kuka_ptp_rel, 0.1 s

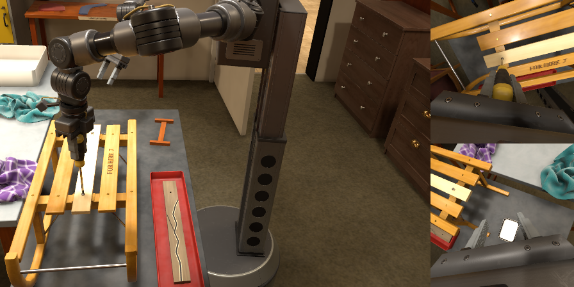R joints 82 26 -109 104 -36 -27 -70, 560 -62 1027, 40 41 -82, 72 -70 0, 62. L joints 106 59 -127 87 -68 9 -82, 499 528 1076, 0 0 -100, -32 -95 0, 29. Torso joints 916. Base. Camera 177 1481 1744, -4 -84 -54, -100 0 8

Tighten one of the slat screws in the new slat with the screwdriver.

R: PTP_REL {A1 0.15, A2 0.00, A3 0.05, A4 0.19, A5 -0.19, A6 -0.04, A7 0.22}
L: PTP_REL {A1 -0.36, A2 0.27, A3 1.04, A4 0.03, A5 -0.74, A6 -0.38, A7 -11.51}
L: GRIP(0.2)
SET_torso({t1 -1.2})
